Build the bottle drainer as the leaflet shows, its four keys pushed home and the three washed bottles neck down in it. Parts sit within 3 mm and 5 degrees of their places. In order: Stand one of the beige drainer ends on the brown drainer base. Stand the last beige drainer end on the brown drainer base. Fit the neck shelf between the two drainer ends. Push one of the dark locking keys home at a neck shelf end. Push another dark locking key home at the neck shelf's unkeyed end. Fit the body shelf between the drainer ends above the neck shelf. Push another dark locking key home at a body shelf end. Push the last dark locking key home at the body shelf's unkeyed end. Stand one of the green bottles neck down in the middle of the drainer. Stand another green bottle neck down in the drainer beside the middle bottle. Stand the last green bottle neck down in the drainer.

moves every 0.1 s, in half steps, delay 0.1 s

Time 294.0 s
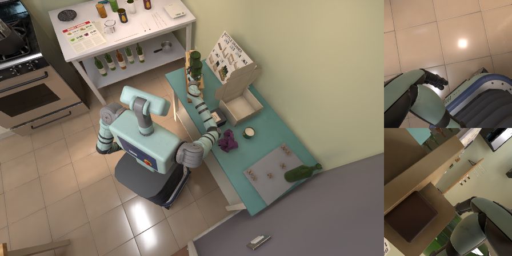C564 R506741480555499584416499555081t513490603i518588605m503590605e535756368 L388887376574562473553422467081t513510603i518411604m503410605e363775348

R473498456
R473496456
R474496457
R482488471
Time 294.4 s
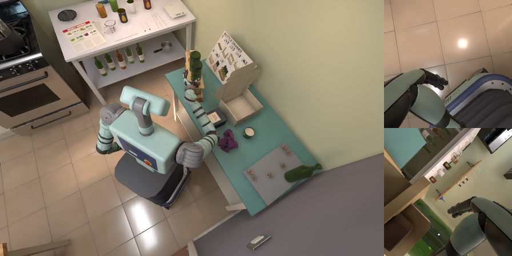C564 R500741470555499584416499555081t513489603i518588605m503590605e534762363 L388887376574562473553422467081t513510603i518411604m503410605e363775348

R491480484
R496484493
hold
hold
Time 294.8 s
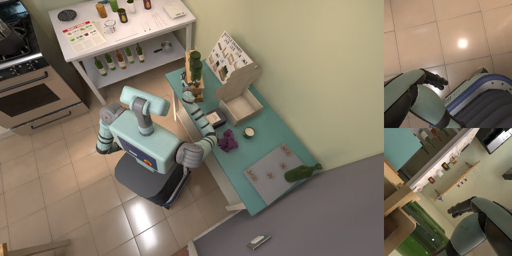C564 R498739467555499584416499555081t513489603i518588605m503590605e534762363 L388887376574562473553422467081t513510603i518411604m503410605e363775348

hold
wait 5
R499492494
R494476485
R487456473
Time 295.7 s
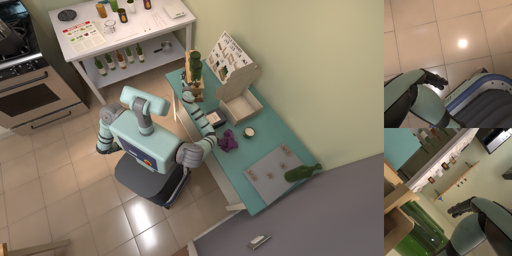C564 R497738466555499584416499555081t513489603i518588605m503590605e534762363 L388887376574562473553422467081t513510603i518411604m503410605e363775348

R478436462
R474422453
R474422453
R476430456
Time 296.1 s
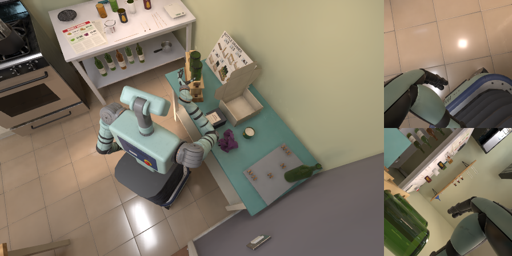C564 R491722456555499584416499555081t513489603i518588605m503590605e532760367 L388887376574562473553422467081t513510603i518411604m503410605e363775348

R483446466e497480523
R489462476e511472519
R496480489e509482511
Re502494503
